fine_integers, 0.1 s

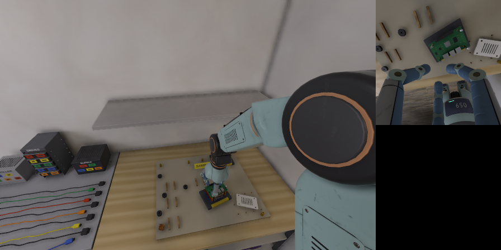R 406 26 160, 4 2 -100, -70 -71 -4, 36, tips 0 -26 146, 22 13 146, -22 13 147. Base. Camera 56 195 734, 81 -14 -56, -17 -99 0
40642,2577,15960,-28742,11778,-480,3568,0,-2597,14640,2230,1262,14633,-2231,1322,14663,0,0,0

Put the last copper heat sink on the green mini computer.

39933,5726,14689,-30659,5479,-547,3609,0,-2526,14640,2254,1266,14636,-2228,1328,14661,-15,13,0
